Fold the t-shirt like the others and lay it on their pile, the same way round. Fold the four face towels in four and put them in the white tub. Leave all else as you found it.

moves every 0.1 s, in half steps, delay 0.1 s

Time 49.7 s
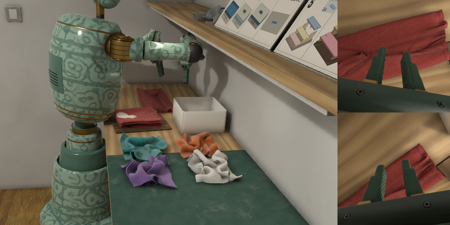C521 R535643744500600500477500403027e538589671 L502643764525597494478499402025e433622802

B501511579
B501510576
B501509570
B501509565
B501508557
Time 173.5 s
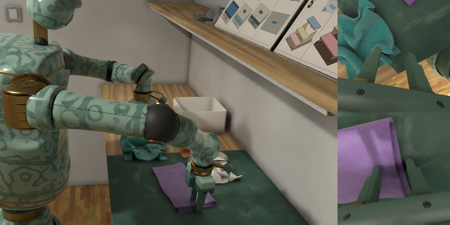C521 R533680500496599510532511406039e498588444 L485650572500600501436500423040e449607634

R500500500
R500502500
R498504499
R498504499
R500504500
R500506500
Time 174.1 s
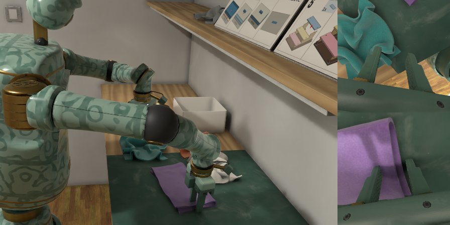C521 R533681500496599510532511406039e498589444 L485650572500600501436500423040e449607634

R500506500
hold
hold
R498504499
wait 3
R500504500502500501500
R500506500
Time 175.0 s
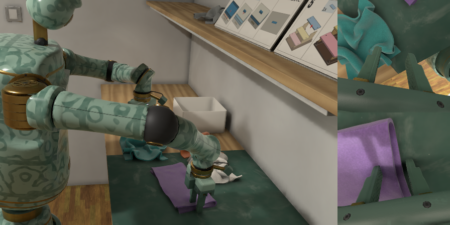C521 R533682500496599511532512406039e498590444 L485650572500600501436500423040e449607634

R498506499502500501500
R498506499504500501496
R498506501
R496506505502500501491
R496504507502500501500
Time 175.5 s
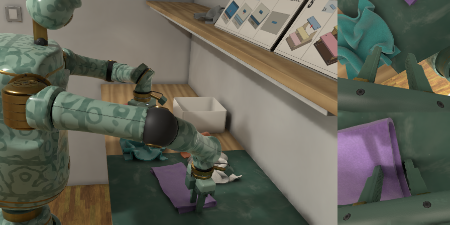C521 R533682500496599514532514406030e498590443 L485650572500600501436500423040e449608634

R496504507504500501493
R495504509
R496504507504500501495
R495504509504500501500
R496504507506500502495
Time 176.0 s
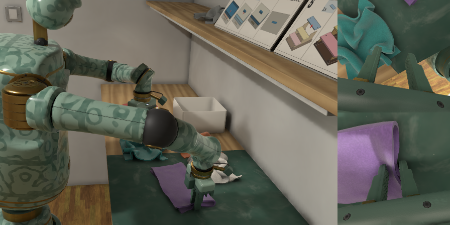C521 R532682502495599516532517407019e498591442 L485650572500600501436500423040e449607634

R495504509505500504500
R496506507505500504495
R495504509508500502500
R496506507510500503495
R496506507
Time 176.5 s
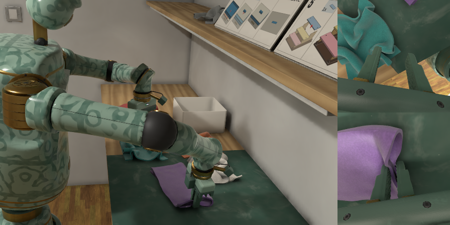C521 R532681503493597522531523408007e497592441 L485650572500600501436500423040e449607634

R494508505
R494506505502500501500
hold
R495506503
hold
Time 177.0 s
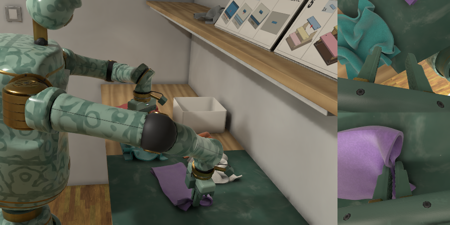C521 R532681503493597524531525408007e497593440 L485650572500600501436500423040e449607634

R495506503
hold
R493504502
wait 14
R496504501
hold
R495506503
hold
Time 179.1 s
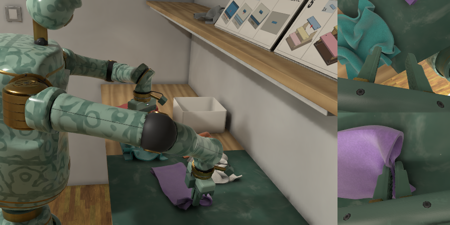C521 R532681504493597524531525408007e497592440 L485650572500600501436500423040e449607634

hold
hold
hold
hold
hold
hold
hold
hold
hold
R496504501
hold
R496506501
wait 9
R495506503
hold
hold
hold
hold
hold
hold
hold
R496504501
hold
hold
R495494503498498501500 L497500503500498500500
R495482503494498500500 L495500509500494500500
R494472505492500498500 L490500518498488499500e481504513
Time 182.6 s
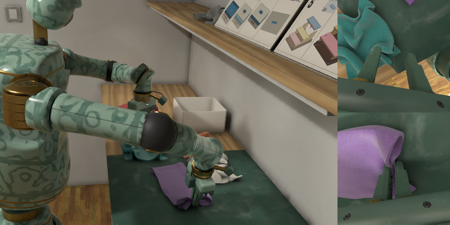C521 R532679504493597522531524408006e497591441 L485650573500600501437500423040e448607634

R495466509492500498500 L488498528498484499500e473504519
R495464511490500497500 L483498535500480500500
R493462515490500497500 L482500540500476500500
R492462519490500497500 L480500546500472500500
R491462524489500497500 L477498549500468500500
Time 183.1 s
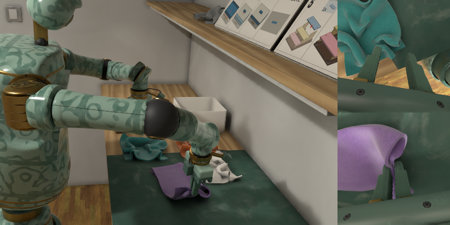C521 R531671507495599515532515406006e498583444 L481650581500600500452500413040e439606641

R487462529489500497500 L476498551500468500500
R488462534489500497500 L477500549500470500500
R486466540487500496500 L478500546500472500500
R482468545487500496500 L480500544500472500500
R481472549487500496500 L482500538500476500500
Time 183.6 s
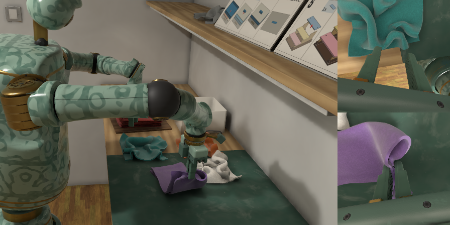C521 R527661516499600504532504405006e499575456 L475650594500600500478500402040e425601649

R481476551487500496500 L485500529500482500500
R479482554487498496500 L490500520500488500500
R482488553487498496500 L494498513500492500500
R488492534 L498498508
R495496511
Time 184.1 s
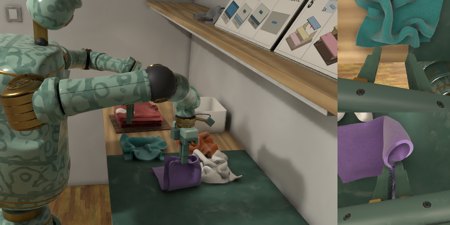C521 R522656530502600492533491406006e497572472 L473650601500600500491500400040e420599651

hold
R500500500
L498500499
hold
hold
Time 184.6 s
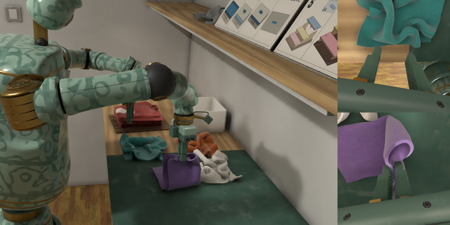C521 R522656530502600492533492406006e497572472 L473650601500600500491500400040e420599651

hold
hold
hold
hold
hold
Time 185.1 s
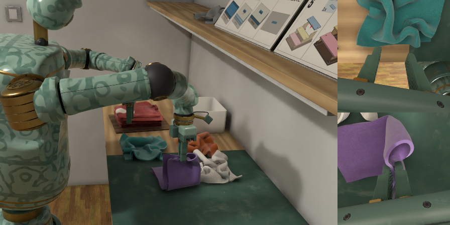C521 R522656530502600492533492406006e497572472 L473650601500600500491500400040e420599651

hold
hold
B499507500
B498518500
R497498503498500499500 B497526500
